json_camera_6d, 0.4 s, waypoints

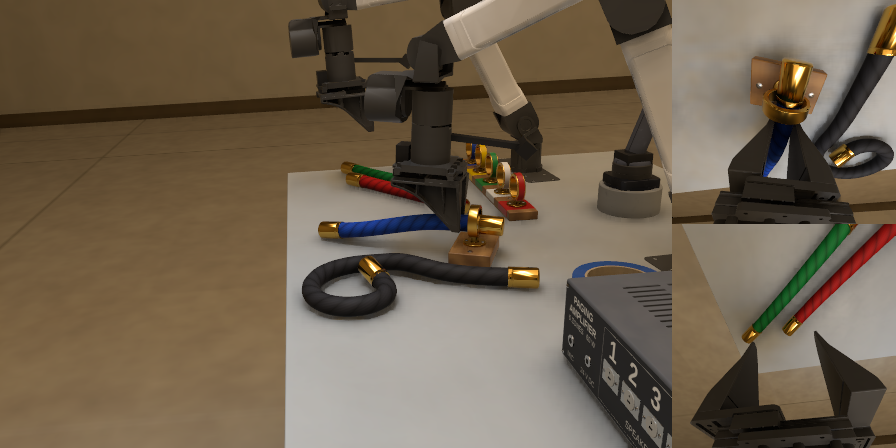R 64 -205 1339, 10 95 31, 11 30 -95, 75. L 179 -3 976, 2 94 35, -37 33 -87, 22. Camera 383, -5 -94 -33
{"right": {"position": [0.064, -0.205, 1.339], "rotation": [0.989, -0.126, 0.072, 0.108, 0.300, -0.948], "gripper": 0.075}, "left": {"position": [0.179, -0.003, 0.976], "rotation": [0.928, 0.115, -0.353, -0.371, 0.327, -0.869], "gripper": 0.022}}

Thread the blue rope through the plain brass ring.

{"right": {"position": [0.064, -0.205, 1.338], "rotation": [0.989, -0.127, 0.073, 0.108, 0.300, -0.948], "gripper": 0.075}, "left": {"position": [0.179, -0.003, 0.976], "rotation": [0.928, 0.115, -0.353, -0.371, 0.327, -0.869], "gripper": 0.050}}
